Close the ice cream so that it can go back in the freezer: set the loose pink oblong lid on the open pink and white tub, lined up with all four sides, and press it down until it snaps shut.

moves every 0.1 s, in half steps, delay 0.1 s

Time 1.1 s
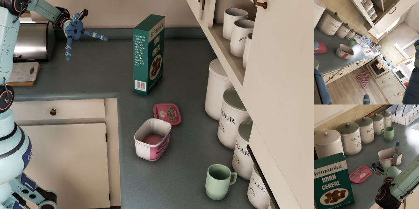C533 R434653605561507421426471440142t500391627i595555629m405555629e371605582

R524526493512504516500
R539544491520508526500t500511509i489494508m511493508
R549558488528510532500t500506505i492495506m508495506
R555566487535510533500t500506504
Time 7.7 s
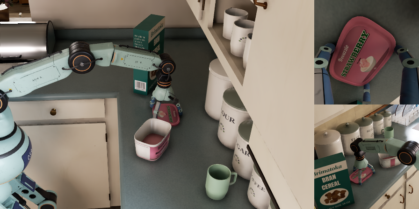C533 R516736592497600499400497493142t500414644i567539647m432540647e434657573

R502502499i493494501m508493501
R502490499t500509504i494494501
R499474498i495493501m506493501
R499448494500502500500
R496426486500506500500
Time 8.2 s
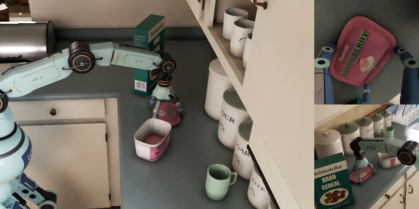C533 R516733592497600499400497493142t500414645i566538647m434539646e433657573

R495412475500510500500i496493502m505493502
R492408466500514500500
R486418444500520500500
R481440423501524502500
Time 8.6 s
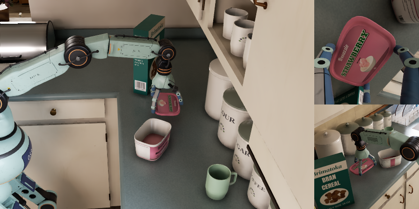C533 R515715587498600500400498500142t500414645i566537646m434538646e431649570

R478460406501526502500
R477478400498526501500
R475490397498526501500
R474498395500524500500
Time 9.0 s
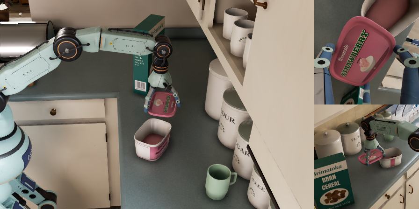C533 R510706568497600500402497519142t500414645i566537646m434538646e425637561

R476502398500524500500
R478506406498522501500
R483512419498518501500
R486518436498514501500
